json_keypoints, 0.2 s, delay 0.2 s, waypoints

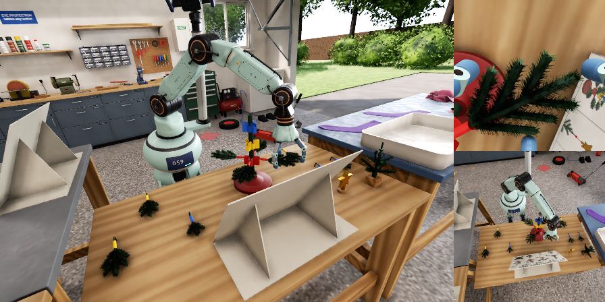R 486 326 138, 1 5 -100, 96 -28 0, 104, tips 0 -59 147, 53 30 147, -53 30 147. Base. Camera 1039 -180 537, -82 38 -43, 45 89 -8
{"arm": {"points": [484.7, 320.0, 257.7, 426.4, 343.5, 138.0, 546.0, 309.2, 137.7], "thumb": [0.0, -59.2, 147.1], "index": [52.9, 30.1, 146.9], "middle": [-52.7, 29.8, 146.8]}, "base": [0.0, 0.0, 0.000]}

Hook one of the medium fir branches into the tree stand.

{"arm": {"points": [484.1, 319.9, 302.7, 417.6, 346.2, 183.0, 554.1, 307.0, 182.7], "thumb": [0.0, -69.2, 147.1], "index": [59.9, 35.1, 146.9], "middle": [-59.7, 34.8, 146.8]}, "base": [-0.1, 0.2, 0.000]}
